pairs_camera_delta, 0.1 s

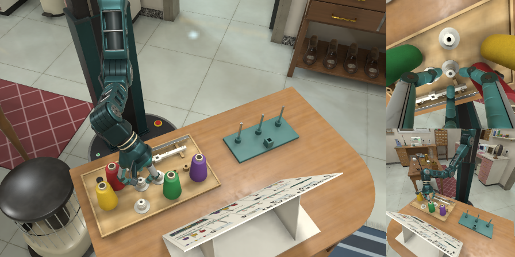R -162 144 1026, -2 63 77, -91 -34 26, 40, tips 0 -28 152, 25 14 153, -25 14 152. Camera 950, 1 -63 -77

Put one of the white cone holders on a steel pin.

position x=+0 y=+8 z=+10 grip=+1 thumb thumb_x=+0 thumb_y=-1 thumb_z=+0 index index_x=+0 index_y=+0 index_z=-1 middle middle_x=+1 middle_y=+0 middle_z=+0
